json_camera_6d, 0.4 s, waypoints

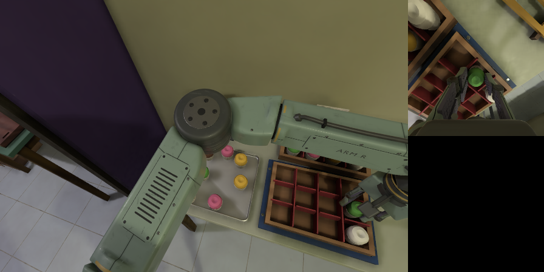R 378 174 473, 11 56 82, 45 71 -54, 37. Base. Camera 584, -12 -56 -82
{"arm": {"position": [0.378, 0.174, 0.473], "rotation": [0.885, -0.432, 0.173, 0.452, 0.710, -0.540], "gripper": 0.037}, "base": [0.000, 0.000, 0.000]}

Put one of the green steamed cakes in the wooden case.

{"arm": {"position": [0.378, 0.175, 0.472], "rotation": [0.886, -0.431, 0.172, 0.451, 0.710, -0.540], "gripper": 0.048}, "base": [0.000, 0.000, 0.000]}
